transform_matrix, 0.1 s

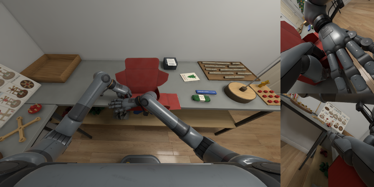R 429 113 788, -4 38 -93, 11 92 37, 29, tips 59 103 74, 33 143 96, 6 153 101, -22 144 97. L 507 107 825, -1 -6 -100, -2 100 -6, 5, tips 16 -42 122, 25 -62 124, 6 -63 123, -14 -63 120. Base. Head 0 52. Camera 121 -1 1370, 63 0 -78, 0 -100 0
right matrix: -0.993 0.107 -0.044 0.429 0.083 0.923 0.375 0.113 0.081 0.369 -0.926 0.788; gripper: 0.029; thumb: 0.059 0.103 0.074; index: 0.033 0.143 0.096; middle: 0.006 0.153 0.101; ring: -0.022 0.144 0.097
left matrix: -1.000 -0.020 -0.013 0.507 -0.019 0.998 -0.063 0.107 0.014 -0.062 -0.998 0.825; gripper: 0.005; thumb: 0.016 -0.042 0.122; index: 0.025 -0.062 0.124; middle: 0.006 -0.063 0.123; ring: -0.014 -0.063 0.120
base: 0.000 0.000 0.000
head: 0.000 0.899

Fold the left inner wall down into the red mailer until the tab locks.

right matrix: -0.960 0.174 -0.221 0.420 0.086 0.929 0.359 0.111 0.267 0.326 -0.907 0.770; gripper: 0.028; thumb: 0.058 0.103 0.074; index: 0.033 0.142 0.097
left matrix: -1.000 -0.020 -0.017 0.509 -0.019 0.998 -0.065 0.107 0.018 -0.065 -0.998 0.823; gripper: 0.000; thumb: 0.017 -0.052 0.118; index: 0.025 -0.056 0.123; middle: 0.006 -0.060 0.121; ring: -0.014 -0.060 0.119
head: -0.001 0.897
